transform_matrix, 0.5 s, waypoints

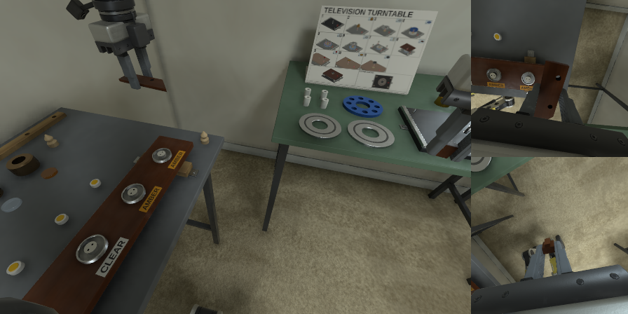R 399 -251 1017, 0 0 -100, -26 -97 0, 19. L 521 329 1014, 0 0 -100, 98 -18 0, 35. Base. Head 12 46. Camera 118 17 1226, 68 14 -72, 21 -98 0
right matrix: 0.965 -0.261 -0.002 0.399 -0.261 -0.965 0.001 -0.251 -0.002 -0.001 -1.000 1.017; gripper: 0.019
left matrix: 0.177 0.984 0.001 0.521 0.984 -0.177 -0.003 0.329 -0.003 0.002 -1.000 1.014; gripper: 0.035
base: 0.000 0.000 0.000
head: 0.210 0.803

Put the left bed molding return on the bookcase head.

right matrix: 0.966 -0.260 -0.002 0.401 -0.260 -0.966 0.000 -0.250 -0.002 0.000 -1.000 1.017; gripper: 0.000
left matrix: 0.176 0.984 0.002 0.521 0.984 -0.176 -0.003 0.330 -0.003 0.002 -1.000 1.015; gripper: 0.000
base: -0.018 0.001 -0.049
